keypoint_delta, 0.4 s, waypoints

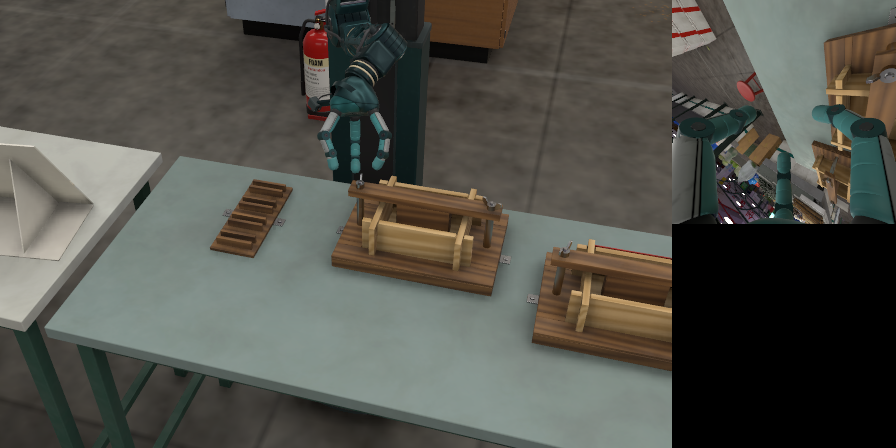R 12 883 1243, -1 76 -64, 87 32 37, 74, tips 0 -45 153, 40 23 153, -39 23 152. Base. Camera 1133, -2 64 77, 100 3 0

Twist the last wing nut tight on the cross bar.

done
